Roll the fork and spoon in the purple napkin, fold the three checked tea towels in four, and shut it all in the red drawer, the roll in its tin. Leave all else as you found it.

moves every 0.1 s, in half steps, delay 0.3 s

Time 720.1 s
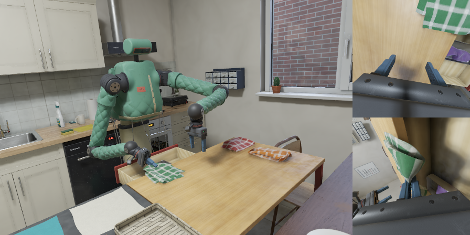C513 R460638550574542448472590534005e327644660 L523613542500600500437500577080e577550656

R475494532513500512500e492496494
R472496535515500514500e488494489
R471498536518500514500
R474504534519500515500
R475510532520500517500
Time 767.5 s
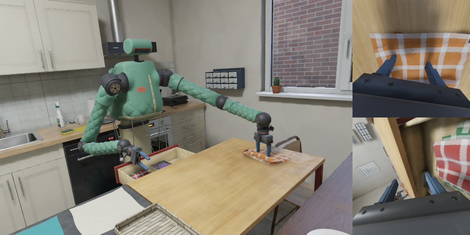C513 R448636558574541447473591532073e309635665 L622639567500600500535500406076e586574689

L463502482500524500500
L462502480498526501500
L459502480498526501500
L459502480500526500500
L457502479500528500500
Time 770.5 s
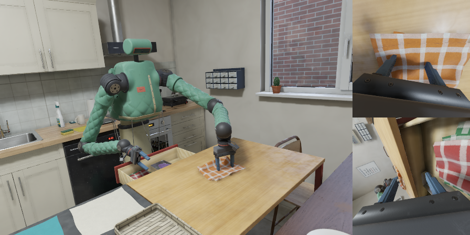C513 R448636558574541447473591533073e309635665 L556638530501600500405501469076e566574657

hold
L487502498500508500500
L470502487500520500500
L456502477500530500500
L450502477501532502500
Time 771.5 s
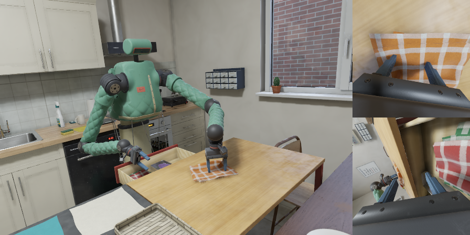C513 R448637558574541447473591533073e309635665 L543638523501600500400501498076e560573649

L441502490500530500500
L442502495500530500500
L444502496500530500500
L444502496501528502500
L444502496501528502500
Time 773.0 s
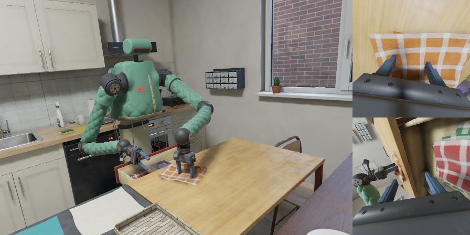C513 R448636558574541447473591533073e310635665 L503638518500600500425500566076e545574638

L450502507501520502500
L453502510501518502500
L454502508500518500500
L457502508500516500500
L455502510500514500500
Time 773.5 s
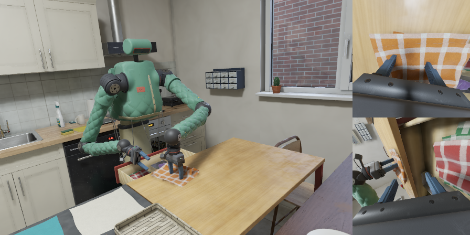C513 R448637558574541447473591533073e310635665 L489638519500600500441500580076e541575635

L460502512500510500500
L467502513501506502500
L473502518
L477502520
L482502521
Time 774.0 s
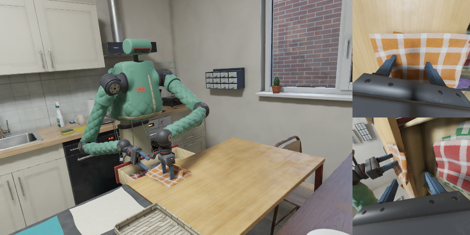C513 R448636558574541447473591533073e310635665 L478638521501600500450501587076e538575633

L484502522
L486502520
L487502519
L489502518
L490502516
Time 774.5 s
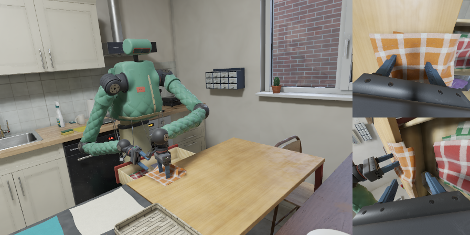C513 R448636558574541447473591533073e310635665 L473638525500600500451500587076e538577634

hold
hold
hold
hold
hold
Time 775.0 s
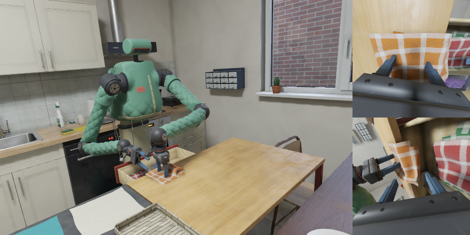C513 R448636558574541447473591533073e310635665 L471638528500600500451500587076e538578635

R503500500e513506497
R507504496500500500503e523512501
R508506493e530516503
R511506491500500500504e534518502
R512508487e542522506 L498500504
R514512485500500500504e550524509 L498500504500502500500
R515514484
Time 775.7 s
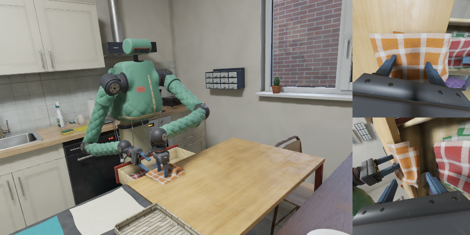C513 R449638557574541447473591533080e313637667 L471638528500600500451500587076e538578635

R518512484 L500498506
R518508484 L498490504
R519502486 L500482503
R521498487 L501478504
R521500487500502500503e526512475 L504476505
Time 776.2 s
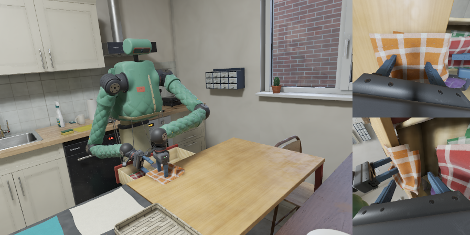C513 R453642552575541447473591533084e323642668 L471638528500600500451501587076e538578635

R521498487e524510473 L503476503
R518498487e523510475 L503476503
R513498491e520508480 L503476503
R507498496e512504484 L505478503500498500500
R506498500e508502488 L508476503
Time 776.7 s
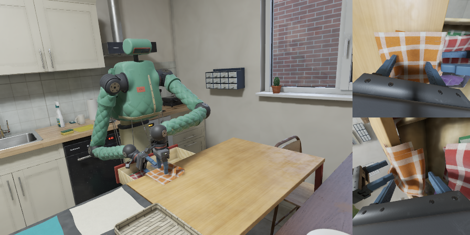C513 R458642548574541447474591533087e329645664 L472634528500600500452500588076e540576635

R504498502e508502488 L510478505
R504496502e509504489 L508478506500498500500
R503496500500500500497e509504489 L507480505
R504496499e509504486 L508480503
R504498499e509502486 L508478503500498500500
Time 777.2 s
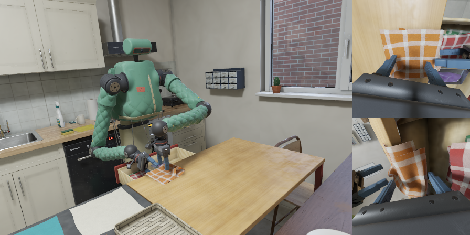C513 R460643546574541447474591533087e331645662 L473628528500600500451500587076e541574635

R506498500e508502488 L508478503
R504496502e508502488 L508478503
R503496500e509504486 L510478505500498500500
R504496499498500501497e511504488 L508478506
Re509502489 L511482506500498500500
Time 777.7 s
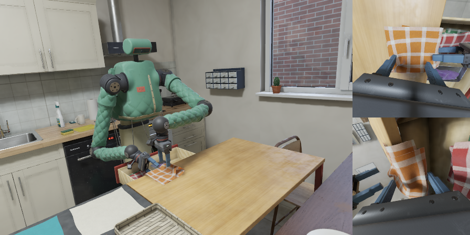C513 R462643545574541447474591533084e332646661 L475623528500600500449500586076e543572635

R501494502 L516484510
R500494503 L518488511500498500500
R501492504500500500495 L518488511
L519488513500498500500
R501494502500500500497 L519486513500498500500
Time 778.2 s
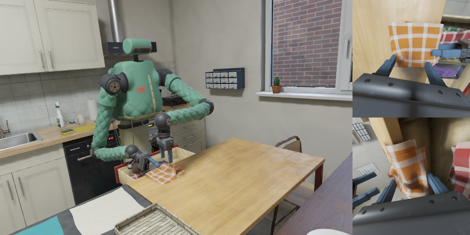C513 R462642545574541447473591533081e333646661 L479619530500600500448500585076e546570636

R501494502 L518488511500496500500
R500494503 L519488510
R500494503 L519488510500498500500
R500494503500500500495 L518486511500498500500
R501494502 L518486511
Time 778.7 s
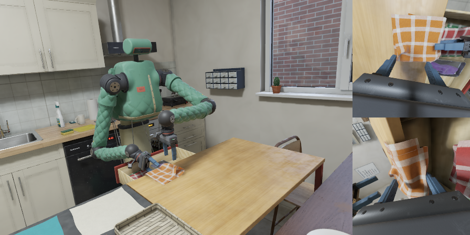C513 R462642545574541447473590533073e334646660 L484616532500600500446500584076e550570639

R500494503500500500497 L518486511500498500500
R501494504 L519490513
R500494506499500498496 L519494513500498500500
R498494504 L518494514500498500500
R498494504500500500497 L518494514500498500500
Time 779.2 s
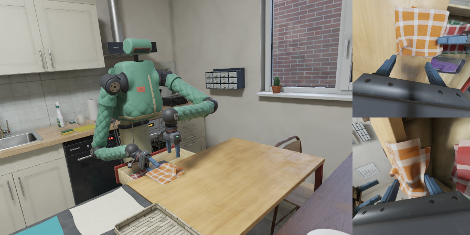C513 R462641545574541447473590533065e334646660 L489614534500600500444500583076e554569641

R498494504 L519494515500498500500
R498494504 L518494514500498500500
L511494509
L504496505
hold
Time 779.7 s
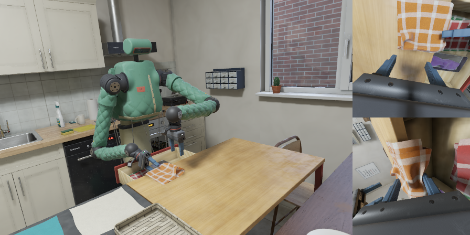C513 R462640545574541447473591533058e334646661 L494613537500600500443500582076e558569645

hold
hold
hold
L501496504
R501496504 L502496506
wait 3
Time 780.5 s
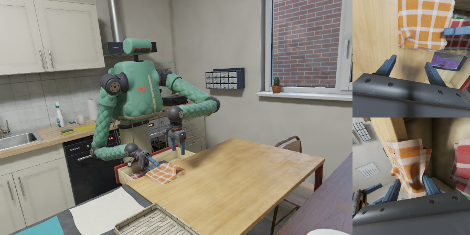C513 R462640545574541447473591533058e334646661 L495613537500600500443500582076e559569646

R500496503500500500496 L508496506498498501500
R498494504500500500493 L516494512
L520494514500498500500
R498494504500500500496 L519494515500498500500e511492506
R498494504 L518494514500498500500e511494506
R498494504500500500497 L519492513500498500500
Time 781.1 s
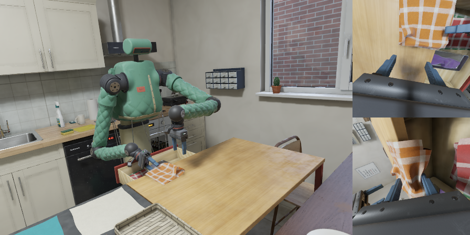C513 R462639546574541447473591533051e334646661 L497612539500600500442500581076e560569647

R498494504 L519494513500498500500
R498494504500500500496 L519492513
R498494504 L519494515500498500500
R498494504497500500497 L516494515
R498496504 L516496515
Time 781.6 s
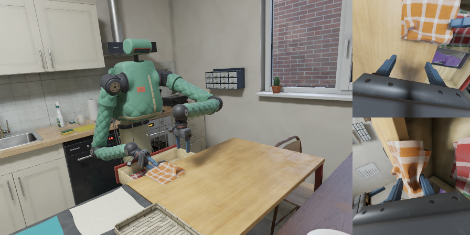C513 R461639546574541447473590533040e333647661 L502612542500600500440500580076e564568651

R498498504500500500496 L518496514500498500500
R498496504 L518496514
R498496504500500500497 L518496514
R497496505 L518496514
R497496505500500500496 L518496514500498500500
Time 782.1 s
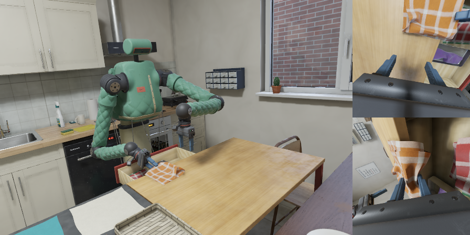C513 R461638547574541447473591533033e333646662 L507611545500600500439500579076e568568654

L518496514
R498496504500500500497 L518496514
L518496514
R498496504500500500496 L518496514500498500500
R498496504 L518496514
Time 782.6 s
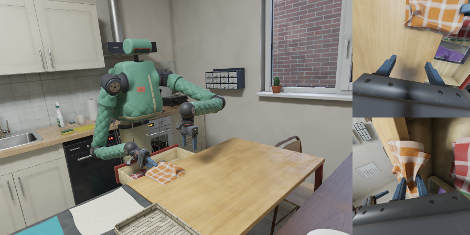C513 R460638547574541447473591533023e332646663 L512611548500600500438500579076e571568658

R498496504500500500497 L516494515
R498496504 L516494515
R497496505500500500497 L518496514
L518496514500498500500
R500496503498500501497 L516496515
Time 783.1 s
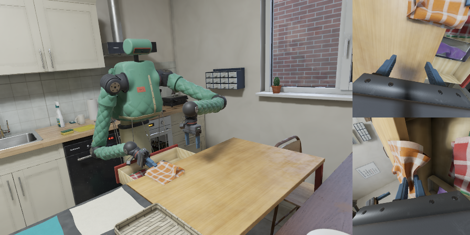C513 R460638548574541447473591533016e332646663 L516610550500600500438500578076e574568662

L516496515
R500496503500500500497 L518498514
L518498514
L516496515
L516496515
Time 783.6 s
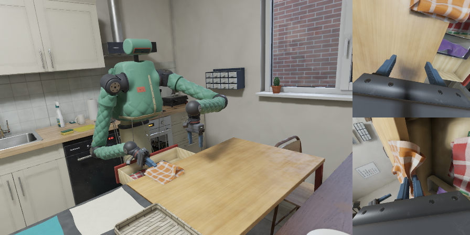C513 R460638548574541447473590533009e332646663 L521610554500600500437500578076e576568666

L516496515
L516498515
R498496504500500500497 L516498515e509494511
L518498514
L516496512
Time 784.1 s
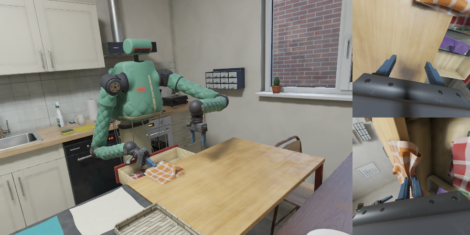C513 R460638548574541447473590533009e332646663 L525610557500600500437500578076e579568670

L516496515
L516496515
L515498514
L509498511
L508498509
